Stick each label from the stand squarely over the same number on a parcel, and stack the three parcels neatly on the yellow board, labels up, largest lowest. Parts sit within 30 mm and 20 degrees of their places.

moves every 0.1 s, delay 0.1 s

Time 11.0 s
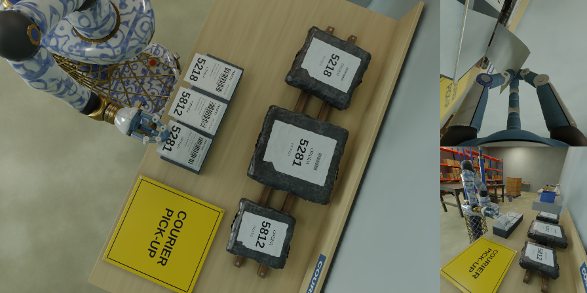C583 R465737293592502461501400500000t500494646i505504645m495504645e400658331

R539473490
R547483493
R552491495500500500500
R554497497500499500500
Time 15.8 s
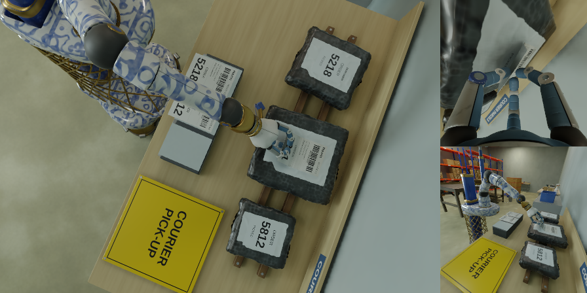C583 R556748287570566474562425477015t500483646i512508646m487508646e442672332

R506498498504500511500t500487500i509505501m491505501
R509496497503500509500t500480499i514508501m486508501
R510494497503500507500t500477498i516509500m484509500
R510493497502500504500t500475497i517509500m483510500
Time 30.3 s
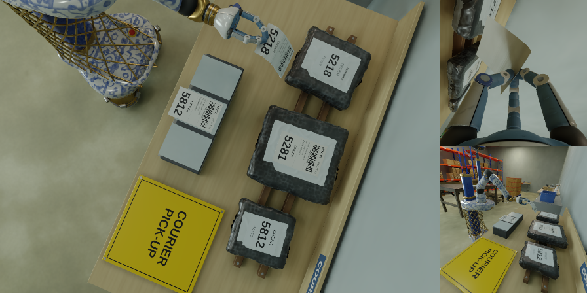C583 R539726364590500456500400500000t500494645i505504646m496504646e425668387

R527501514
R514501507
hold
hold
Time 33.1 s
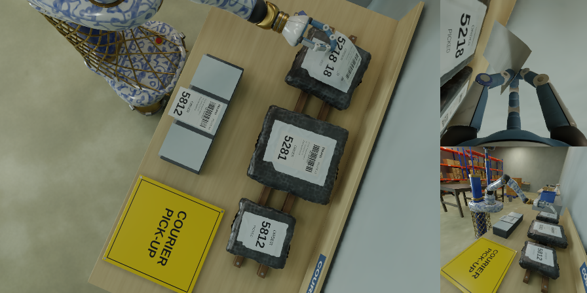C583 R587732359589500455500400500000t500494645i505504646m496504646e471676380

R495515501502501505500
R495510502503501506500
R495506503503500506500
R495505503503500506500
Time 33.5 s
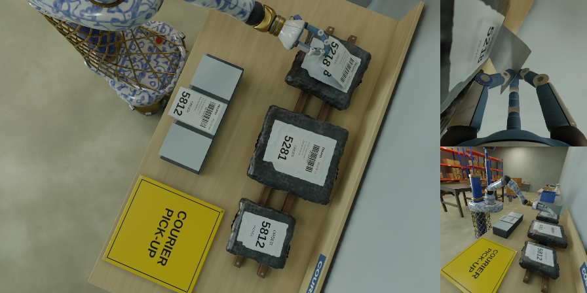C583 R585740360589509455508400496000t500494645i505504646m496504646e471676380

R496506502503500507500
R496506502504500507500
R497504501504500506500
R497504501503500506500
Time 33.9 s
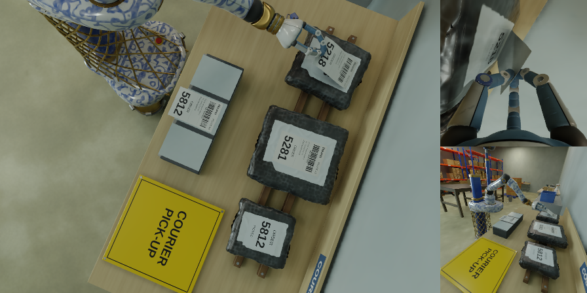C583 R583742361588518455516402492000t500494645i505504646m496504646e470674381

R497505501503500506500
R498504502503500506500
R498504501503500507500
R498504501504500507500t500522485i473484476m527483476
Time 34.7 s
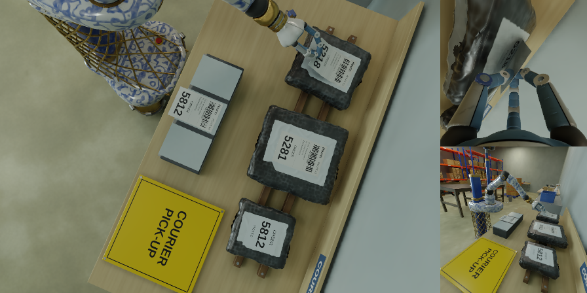C583 R581747361581542459538409481000t500492646i506504646m495504647e469667385

R504499497506501512500t500498499i501501499m499501499
R503500497506501511500t500494500i504502500m495503500e511494532
R503498498505500509500t500487500i510505500m490505500e508498521
R503499499504500508500t500483501i511506501m488506501e505503505
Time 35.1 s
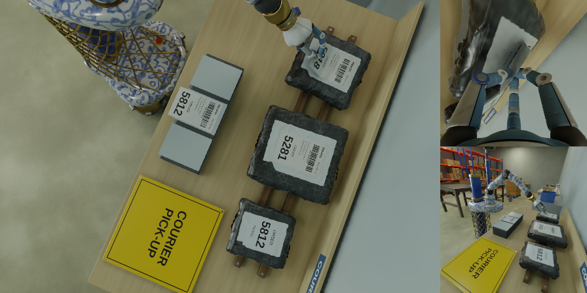C583 R583747360572559463553419473004t500489645i508505646m492506646e472664396

R503502500504500508500t500484500
R503502499504500509500t500492501i503502501m496502501
R505499498505500509500t500491500i506503500m494503500
R507497497505500509500t500488499i509505500m491505500
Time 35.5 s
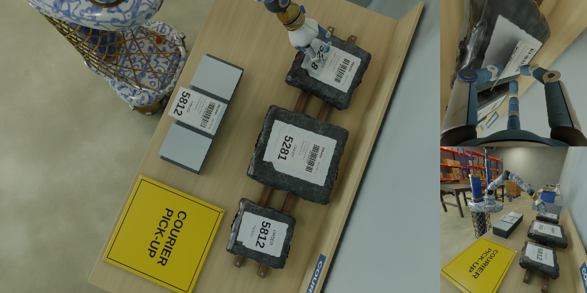C583 R584747360564570467562428469032t500471646i518511647m482511647e472667392

R510495496504500508500t500482499i514508500m486508500
R511493495503500506500t500479498i516509500m484509500
R511493495503500505500t500477498i517510500m483509500
R510494495502499503500t500476497i517510500m483509500
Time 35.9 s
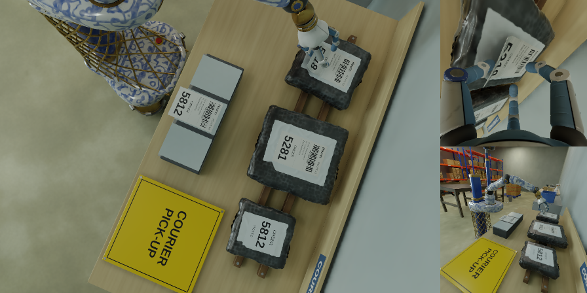C583 R587746358555579472570438464062t500454645i530518647m469518647e474676385

R509494495t500476497i517510500m483510500
R509492495t500477497i517510500m483510500
R509491496t500480497i517509500m483510500
R506494497t500480496i516509499m484510499
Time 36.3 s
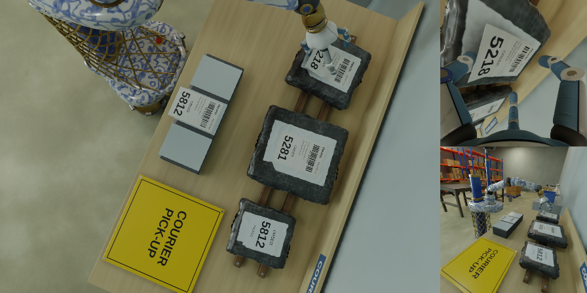C583 R591743356553581474572441464112t500425642i550529647m450529647e478683385

R504496498t500489500i515509499m485509499
R501497499t500504505
R498499501
R495499502t500510505i502501500m498501500
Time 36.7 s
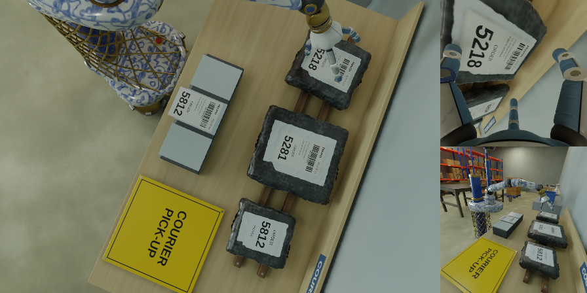C583 R593741355553581474572441464142t500408641i569540646m431540646e480685386

R493499503
R493498504
R492497504
R494497503
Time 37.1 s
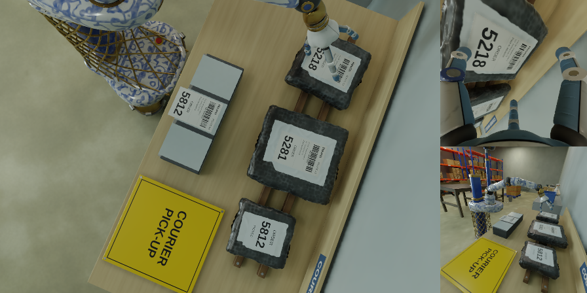C583 R591741357553581474572441464142t500418646i571541646m429541646e477681385

hold
hold
hold
R499492500497501495500
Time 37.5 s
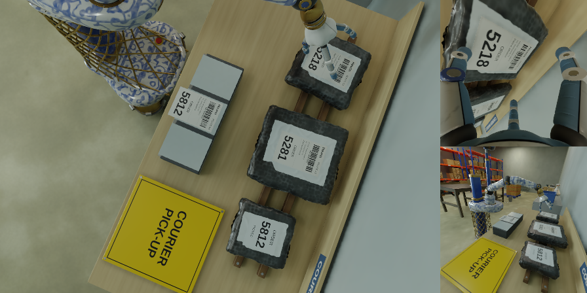C583 R589740357553581474572441464142t500418646i571541646m429541646e476678385

R499485499494501489500
R501482498493500486500e487472511
R506484496493500485500
R515489492492500484500
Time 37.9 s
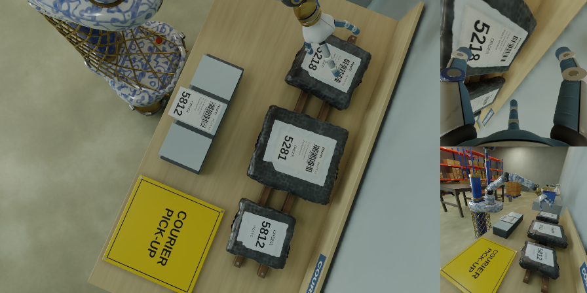C583 R591733356567566466559425470142t500418646i571541646m429541646e472668389

R521495488492500484500
R521498489493500487500
R517497492494500489500e518509529
R514498493495500492500e514511518
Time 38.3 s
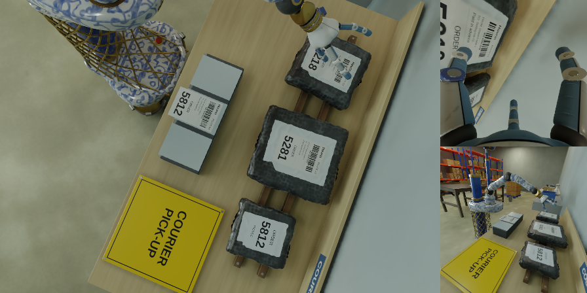C583 R599731352577549460544413478142t500418646i571541646m429541646e476669397

R515501494496500493500e508516494
R521500491495500490500e504524474
R525500487494500487500e506534470
R521505489496500490500
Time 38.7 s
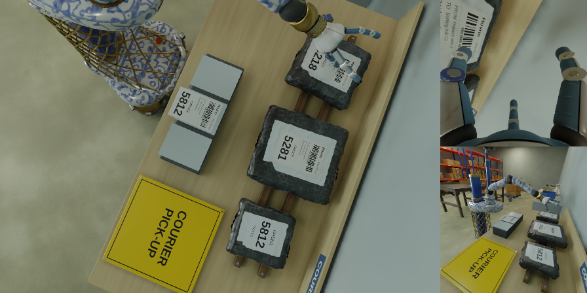C583 R606731348583536458532407484142t500418646i571541646m429541646e480676396

R513511493498500495500
R505512497
R498509500
R492505503
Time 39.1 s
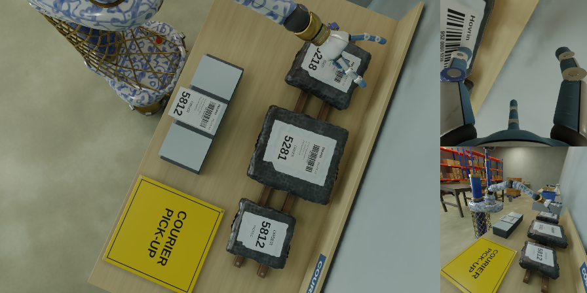C583 R611735346585529457526404487142t500418646i571541646m429541646e483687391

R488500506
R483500509
R479500511
R476500512
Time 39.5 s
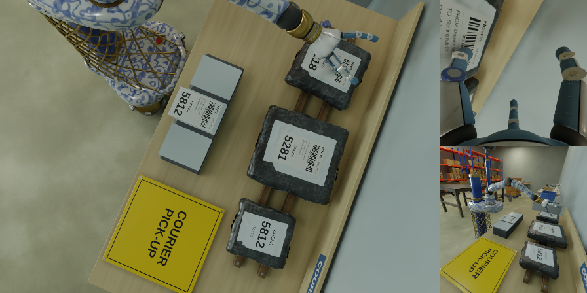C583 R605735349585529457526404487142t500419647i571541646m429541646e480682388

R476500513
R476500512
R476500512t500499500
R477500511
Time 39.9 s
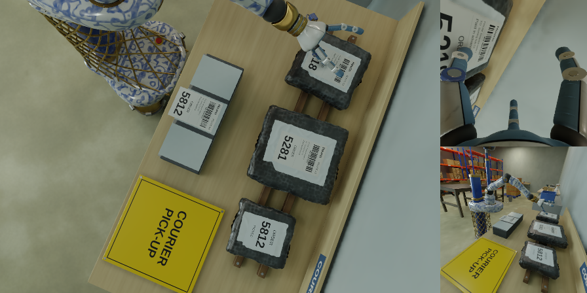C583 R594735355586529457526404487142t500419647i571541646m429541646e474673387

R480500510
R488500506
hold
R500501500
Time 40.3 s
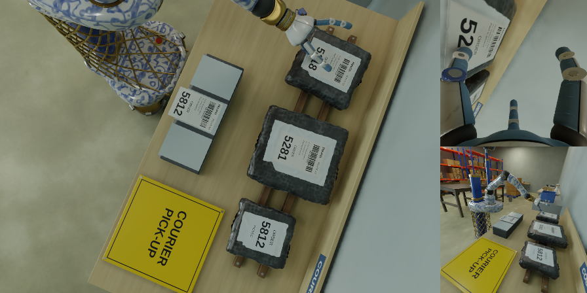C583 R587735358585529457526404487142t500418647i571541646m429541646e469667387

hold
R500499500
R503490499
R508480496
R521482489e506506502
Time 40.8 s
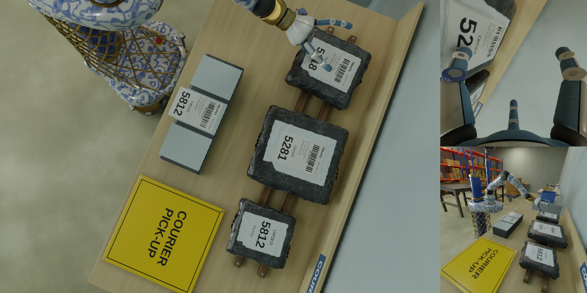C583 R588734358585529457526404487142t500418647i571541646m429541646e469666387

R534491482e517522500
R542499477e525532503
R542501478e528538508
R533506484e524537507
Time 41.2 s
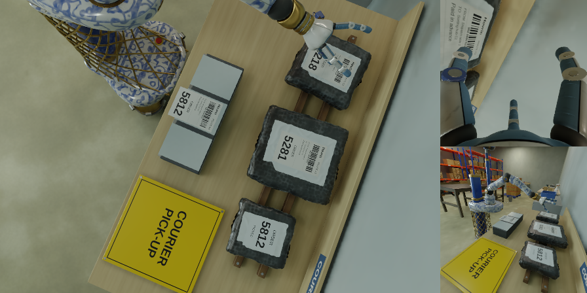C583 R603729349585529457526404487142t500418647i571541646m429541646e479678390

R522512490
R511514494
R503513498
R497509501
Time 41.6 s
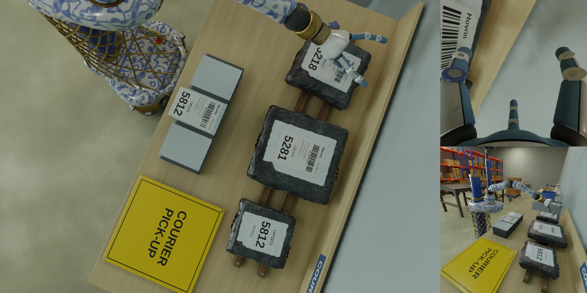C583 R611734346585529457526404487142t500418647i571541646m429541646e483687391

R494505503
R490503505
R486502507
R481501509t500496498
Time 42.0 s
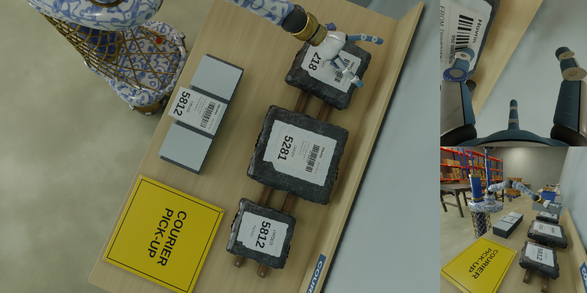C583 R609736347585529457526404487142t500421648i571541646m429541646e482686389

R478501512t500494498
R477501512
R477500512t500493497
R477501512t500493497
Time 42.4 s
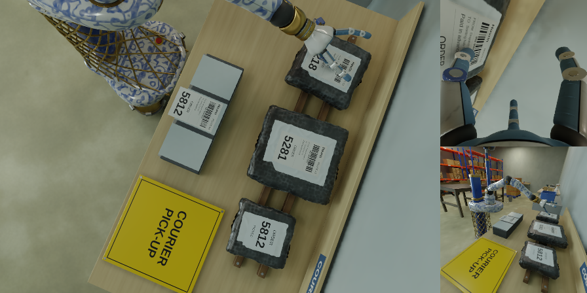C583 R600736351585528457525404487142t500421648i571541646m429541646e476677387

R478501511t500493497
R479502510t500493497
R481502510t500492497
R487502506
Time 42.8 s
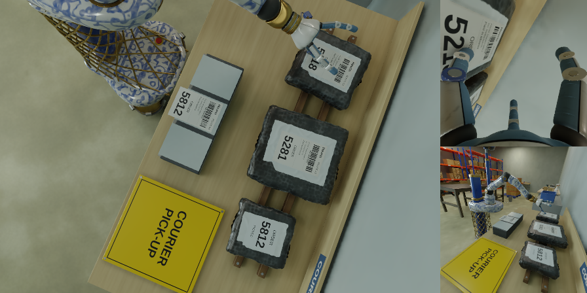C583 R591736356586528457525404487142t500420647i571541646m429541646e471670386

hold
Rt500491496
hold
R500500500t500490496
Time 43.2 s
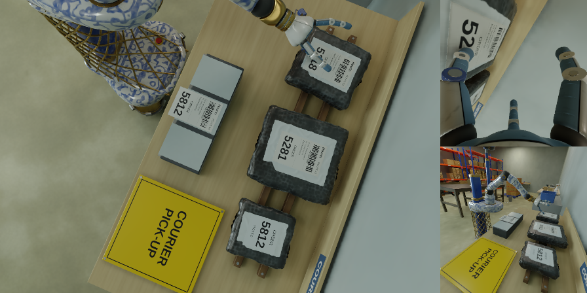C583 R587736358586528457525404487142t500420647i571541646m429541646e470667386

R497491501t500490496e494493500
R492481501t500497498i498499500m502499500
R479480497t500511501i493496500m507496500
R467487493t500518503i489494500m510494500
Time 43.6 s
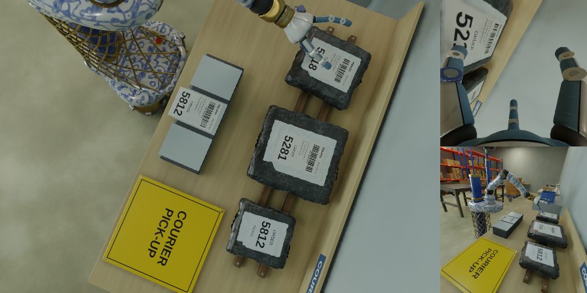C583 R585731358586529457526404487142t500414644i570541647m430541647e467664387

R458495489500499500500t500515502i490494500m510494500
R453501487t500511501i490494500m510494500
R450503486i490494500m510494500
R451503487t500505500i490494500m510494500
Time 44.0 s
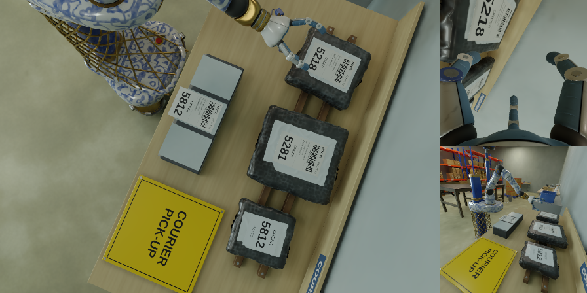C583 R566729354586529458526404487117t500433647i557533647m443533647e455655384

R451503487500499500500t500504500i490494500m510494500e468488490
R450503486t500506500i490494500m510494500
R450504486500499499500t500508500i490494500m510494500
R451504487t500509500i490494500m510494500
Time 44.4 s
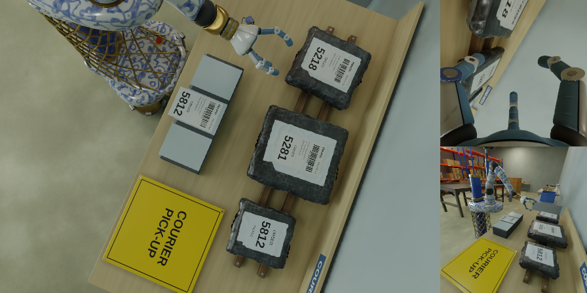C583 R544730348586528459526404488095t500439647i545526647m454526647e441649381

R451503486t500509500i490494500m510494500
R450503486t500509500i490494500m510494500
R449503486499499500500t500509500i489494500m511494500
R451503486t500510500i489494500m511494500
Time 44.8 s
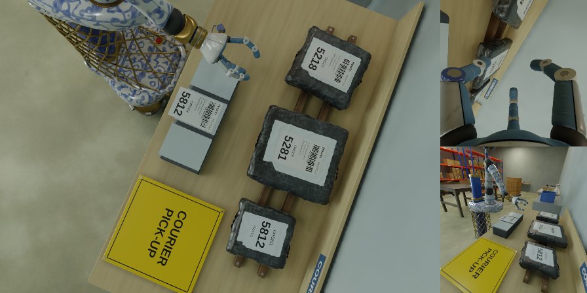C583 R523732343587528459525404488070t500450647i534519647m466520647e429645380

R450503485500499499500t500512500i489494500m511494500
R451503486t500512500i490494500m510494500
R450503486t500513500i495497500m505497500
R451503487500499500500t500513500i496498500m504497500e470500500
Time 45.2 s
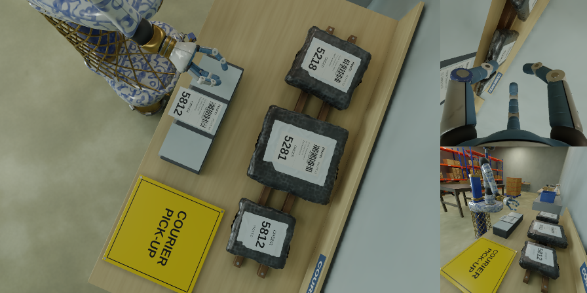C583 R501733337588527460525404489042t500464647i522513647m478513647e417643380

R450503486t500510499m501499499e470501500
R451503486500499499500t500507497i489494495m511494495
R452503487t500502500i499499500m501500500
R452503486t500504499i495497498m504498499
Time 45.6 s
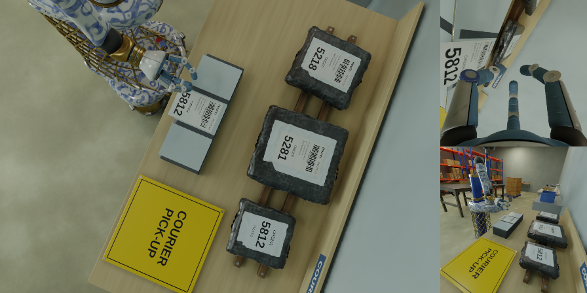C583 R480734331588526462524404489025t500476645i516509645m484509645e405643381

R460502489t500511496i489493494m511494494
R471502492500499500500t500500501i503502501m497501501
R484501495t500499501m495503502
Rt500495503
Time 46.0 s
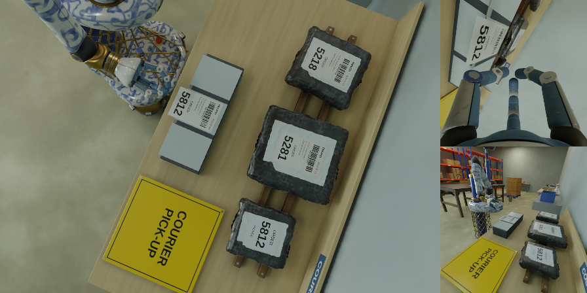C583 R464735327589526462524404490016t500481645i512507643m488507643e397644381

Rt500499501
hold
hold
hold
R499513500499500498500
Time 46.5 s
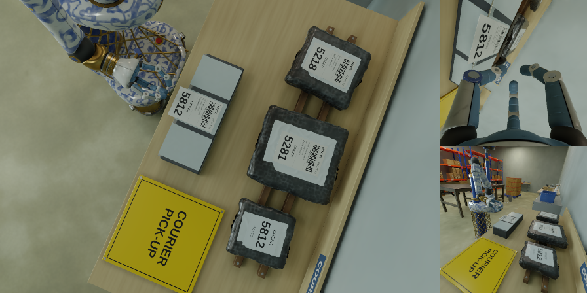C583 R464735327589526462524404490028t500478647i519511646m481511646e396644381

R497528501498500497500
R496539501498500496500
R497540502499500496500
R499535500499500496500
